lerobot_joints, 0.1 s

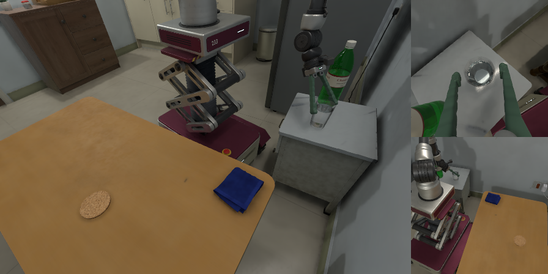R joints -35 70 -8 112 -137 33 11, 553 141 93, 56 -21 -80, -34 -94 0, 96. Torso joints 83. Camera 674 -610 554, -54 49 -68, 72 69 -8
{"j1.pos": -34.5, "j2.pos": 70.0, "j3.pos": -8.2, "j4.pos": 111.5, "j5.pos": -137.5, "j6.pos": 32.7, "j7.pos": 11.0, "grip.pos": 100, "t1.pos": 82.9}

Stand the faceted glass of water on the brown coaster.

{"j1.pos": -33.1, "j2.pos": 72.5, "j3.pos": -8.0, "j4.pos": 108.5, "j5.pos": -138.5, "j6.pos": 32.5, "j7.pos": 10.9, "grip.pos": 100, "t1.pos": 83.1}
